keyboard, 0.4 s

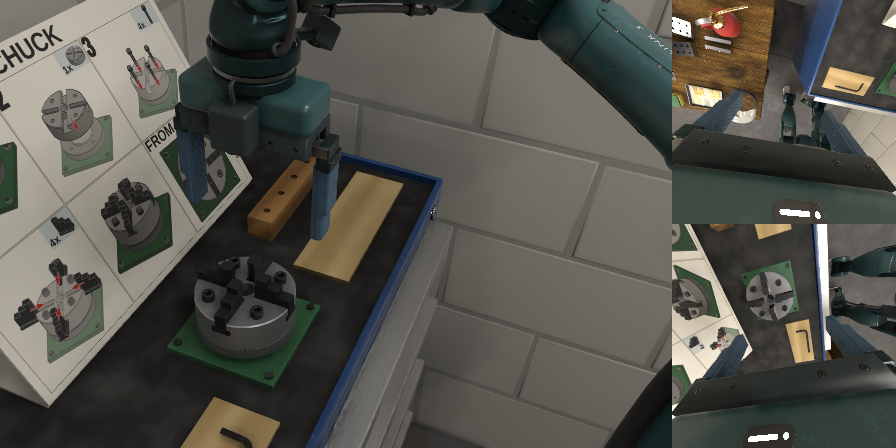R -49 354 464, 0 100 0, 93 0 -38, 110. L -169 266 88, 0 100 0, 38 0 92, 110. Base. Camera 552, 4 63 78, 100 -6 0

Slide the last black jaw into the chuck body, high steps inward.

esc
